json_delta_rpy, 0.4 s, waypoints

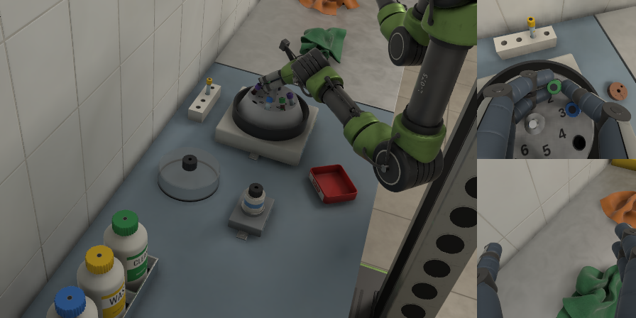R 453 -606 257, 60 -60 -54, -72 -69 -4, 126, tips 0 -75 146, 12 74 147, -12 74 147. L 426 -131 142, 67 -31 -68, -41 -91 1, 8, tips 0 13 145, 12 -12 146, -12 -12 146. Base. Camera 173 1145 973, 18 -74 -65, -94 -32 11

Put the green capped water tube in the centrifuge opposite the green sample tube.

{"right": {"position": {"x": 0.1, "y": 0.1, "z": 0.1}, "rotation": {"roll": -0.1, "pitch": -0.1, "yaw": 0.0}}, "left": {"position": {"x": -4.0, "y": 5.3, "z": 13.4}, "rotation": {"roll": 0.6, "pitch": 0.1, "yaw": -0.3}, "grip": 0.13, "thumb": {"thumb_x": 0.0, "thumb_y": 4.5, "thumb_z": 0.2}, "index": {"index_x": 0.0, "index_y": -5.3, "index_z": 0.3}, "middle": {"middle_x": 0.0, "middle_y": -4.4, "middle_z": 0.2}}}
